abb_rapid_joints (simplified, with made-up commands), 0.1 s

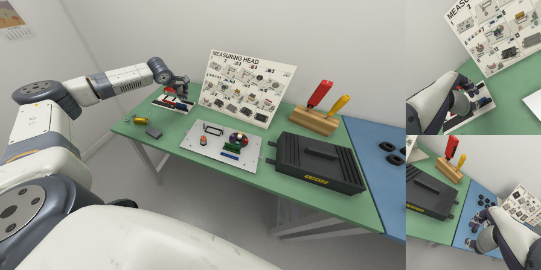R joints 125 105 -102 128 75 -82 35, 395 -456 188, 0 0 -100, 98 -21 0, 28, tips 15 26 125, 24 68 125, 7 68 125, -10 40 66, -21 40 59. L joints 87 63 -88 93 65 -54 37, 647 366 99, 7 0 -100, -100 0 -7, 13, tips 15 -33 125, 24 -60 125, 6 -61 126, -10 -40 66, -21 -40 59. Torso joints 622. Base. Head 23 49. Camera 122 31 511, 60 26 -76, 39 -92 0
T_ROB_R: MoveAbsJ [124.6,105.2,-101.9,128.3,75.4,-81.9,34.5], v10, fine, tool0;
T_ROB_R: g_MoveTo 27.5;
T_ROB_R: Set_thumb [15.5,25.8,124.8];
T_ROB_R: Set_index [23.8,68.2,125.2];
T_ROB_R: Set_middle [6.6,68.3,125.3];
T_ROB_R: Set_ring [-9.6,40.3,66.2];
T_ROB_R: Set_little [-21.1,39.5,59.5];
T_ROB_L: MoveAbsJ [86.5,63.3,-88.0,92.6,65.1,-54.2,37.0], v10, fine, tool0;
T_ROB_L: g_MoveTo 12.6;
T_ROB_L: Set_thumb [14.6,-33.0,124.6];
T_ROB_L: Set_index [24.0,-60.2,125.3];
T_ROB_L: Set_middle [6.2,-60.8,125.7];
T_ROB_L: Set_ring [-9.7,-40.2,65.9];
T_ROB_L: Set_little [-21.2,-39.5,59.5];
Set_torso [622.1];
Set_base [0.0,0.0,0.0];
Set_head [23.0,49.1];

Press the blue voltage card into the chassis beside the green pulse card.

T_ROB_R: MoveAbsJ [124.8,105.0,-101.6,128.1,75.8,-82.3,34.4], v20, fine, tool0;
T_ROB_R: g_MoveTo 27.6;
T_ROB_R: Set_thumb [15.1,25.5,124.8];
T_ROB_R: Set_index [23.8,68.3,125.2];
T_ROB_R: Set_little [-21.0,39.5,59.6];
T_ROB_L: MoveAbsJ [87.1,63.0,-90.6,87.7,67.8,-50.1,32.2], v300, fine, tool0;
T_ROB_L: Set_thumb [14.8,-32.9,124.6];
T_ROB_L: Set_index [24.0,-60.3,125.2];
T_ROB_L: Set_middle [6.2,-60.9,125.7];
T_ROB_L: Set_ring [-9.7,-40.1,65.5];
T_ROB_L: Set_little [-21.8,-39.6,59.0];
Set_torso [619.0];
Set_head [22.8,49.1];
